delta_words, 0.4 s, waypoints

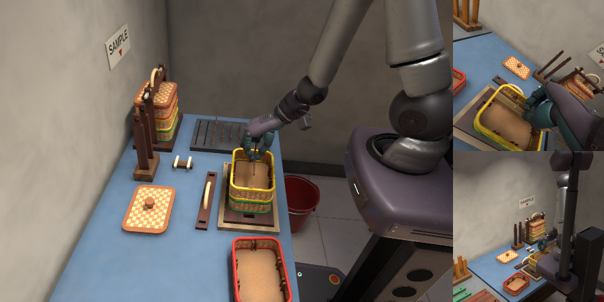R 117 544 649, -1 100 -4, -100 -1 4, 0, tips 15 41 124, 20 56 125, 3 55 123, -10 40 66, -21 39 59. Base. Camera 717, 4 63 77, 100 -6 0

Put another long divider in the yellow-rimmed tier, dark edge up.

R down 14 ccw 2t501510496i500495498m500496498r500500500l500500500
